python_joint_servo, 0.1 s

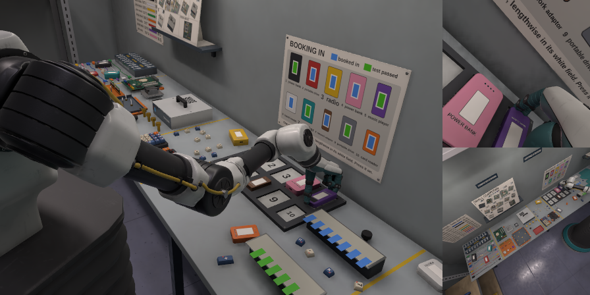R joints 42 6 47 -21 -58 29, 640 -364 29, -6 -14 -99, 88 -48 1, 84, tips 15 -3 125, 23 96 127, 6 95 125, -10 43 56, -22 42 51. Torso joints 376. Base. Camera -209 -528 634, 76 43 -49, 50 -86 1
arm.servo_j([0.737, 0.108, 0.818, -0.365, -1.006, 0.513])
arm.gripper.move(0.084)
arm.move_thumb(0.015, -0.003, 0.125)
arm.move_index(0.023, 0.096, 0.127)
arm.move_middle(0.006, 0.095, 0.125)
arm.move_ring(-0.010, 0.043, 0.056)
arm.move_little(-0.022, 0.042, 0.051)
torso.move(0.376)
base.move(0.000, 0.000, 0.000)

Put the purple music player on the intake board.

arm.servo_j([0.727, 0.136, 0.858, -0.255, -1.013, 0.489])
arm.gripper.move(0.069)
arm.move_thumb(0.017, 0.039, 0.124)
arm.move_index(0.022, 0.078, 0.129)
arm.move_middle(0.006, 0.070, 0.122)
arm.move_little(-0.021, 0.042, 0.051)
